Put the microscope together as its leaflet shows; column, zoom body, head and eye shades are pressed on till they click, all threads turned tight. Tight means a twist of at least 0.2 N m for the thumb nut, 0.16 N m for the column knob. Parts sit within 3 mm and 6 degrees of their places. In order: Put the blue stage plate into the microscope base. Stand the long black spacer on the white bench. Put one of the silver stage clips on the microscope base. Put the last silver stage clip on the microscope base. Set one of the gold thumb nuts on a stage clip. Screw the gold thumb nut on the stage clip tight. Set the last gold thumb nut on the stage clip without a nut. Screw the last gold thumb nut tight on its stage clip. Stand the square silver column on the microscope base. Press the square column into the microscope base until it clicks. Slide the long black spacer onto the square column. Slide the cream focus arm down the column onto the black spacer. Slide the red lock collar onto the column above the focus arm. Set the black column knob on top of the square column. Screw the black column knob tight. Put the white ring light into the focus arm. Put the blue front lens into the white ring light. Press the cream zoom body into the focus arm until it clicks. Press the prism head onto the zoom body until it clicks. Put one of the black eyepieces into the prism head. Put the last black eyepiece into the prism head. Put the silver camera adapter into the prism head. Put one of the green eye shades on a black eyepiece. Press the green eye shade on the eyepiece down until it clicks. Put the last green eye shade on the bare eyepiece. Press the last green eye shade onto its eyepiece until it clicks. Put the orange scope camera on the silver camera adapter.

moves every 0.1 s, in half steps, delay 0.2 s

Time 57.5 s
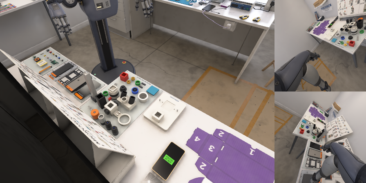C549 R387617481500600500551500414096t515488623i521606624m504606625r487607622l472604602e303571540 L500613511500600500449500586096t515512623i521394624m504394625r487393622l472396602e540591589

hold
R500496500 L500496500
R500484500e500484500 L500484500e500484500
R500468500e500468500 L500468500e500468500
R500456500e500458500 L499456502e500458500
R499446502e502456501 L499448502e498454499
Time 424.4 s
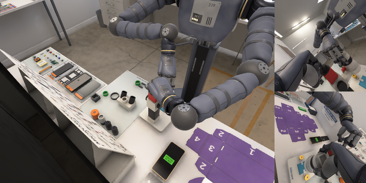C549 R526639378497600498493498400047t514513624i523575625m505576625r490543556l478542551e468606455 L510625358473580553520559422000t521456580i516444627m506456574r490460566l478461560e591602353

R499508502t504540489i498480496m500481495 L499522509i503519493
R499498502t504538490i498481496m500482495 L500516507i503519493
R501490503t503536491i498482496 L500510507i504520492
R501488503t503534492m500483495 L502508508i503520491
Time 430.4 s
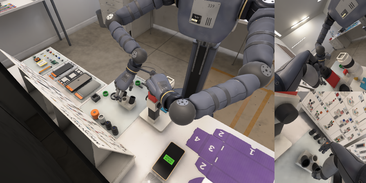C549 R473666389485598514435501424071t515504624i524590625m506590625r490540566l479539560e461609475 L509623360475582552521557421000t521456580i518453624m506456574r490460566l478461560e593602352

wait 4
R502500501
hold
R502500501
hold
hold
R503520502500498500500
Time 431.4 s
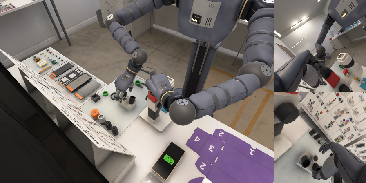C549 R473666389484598514434500425071t515504624i524590625m506590625r490540566l479539560e461610475 L509623360475582552521557421000t521456580i518453624m506456574r490460566l478461560e593602352

R503540502500496500500
R502550504
R501546503t500506500i500496500m500496500
R502542501i500495500m500495500
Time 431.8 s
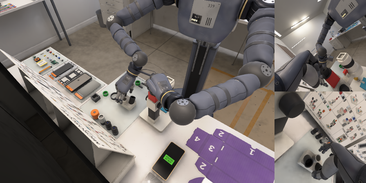C549 R473671389484598514436501423071t515504624i524590625m506590625r490540566l479539560e462611475 L509623360475582552521557421000t521456580i518453624m506456574r490460566l478461560e593602352

R503538502t500506500i500495500m500495500
R503524502t500505500i500495500m500495500e505506491
Rt499500500i500495500m500495500e501498491
Rt500499500i500495500m500495500
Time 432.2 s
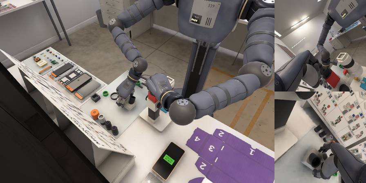C549 R473680389484598514436501423061t515509624i524585625m506585625r490540566l479539560e464615475 L509623360475582552521557421000t521456580i518453624m506456574r490460566l478461560e593602352

Ri500495500m500495500
Ri500495500m500496500
Rt500511500i499496500r500500499l500500499
Rt501523498i499491499m500492498r500500497l500500497
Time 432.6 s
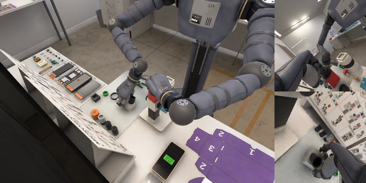C549 R473680389484598514436500423056t515509624i524580625m506580625r490540566l479539560e464615475 L509623360475582552521557421000t521456580i518453624m506456574r490460566l478461560e593602352

Rt502531495i498487498m500488497
Ri499486498m500487497r500500497
Rt502530494i499484497m500485496r500500497l501501498
R502496501l501501498
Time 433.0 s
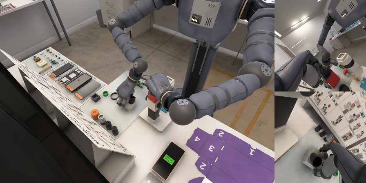C549 R473680389484598514436500423052t515512624i524579626m506579625r490540563l478539557e464615475 L509623360475582552521557421000t521456580i518453624m506456574r490460566l478461560e593602352

R502470501r500500497l501501498
R502438501l500500498
R502406501r500501497l500500498
R503390502e484456491
